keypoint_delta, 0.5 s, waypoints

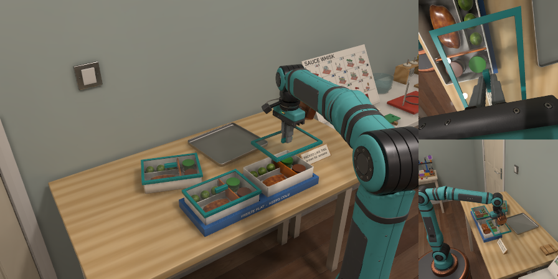R 245 683 1150, 0 100 1, -52 -1 86, 11. Base. Camera 812, -2 51 86, 100 4 0

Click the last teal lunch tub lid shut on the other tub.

R460508411492499507504499488 B500500500
